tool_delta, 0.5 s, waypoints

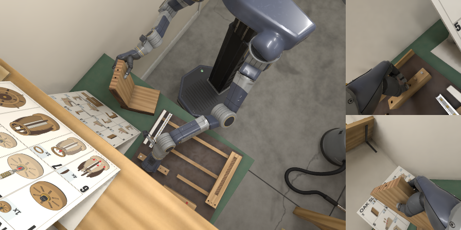R -249 990 438, -22 24 -95, -97 0 23, 22, tips 16 27 124, 20 64 126, 4 65 125, -12 64 122, -27 64 109. L -116 1162 36, 0 100 1, 65 0 76, 0, tips 15 -38 125, 16 -57 126, 7 -44 69, -9 -40 61, -21 -39 56. Base. Camera 2103, 0 97 24, 100 0 0

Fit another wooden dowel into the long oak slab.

R500500500500500501485t502529490i499484495m500494498r501494498l500498500 L620553372498505515500t501493498i501506498m500500500r500500500l500500501 B500500500
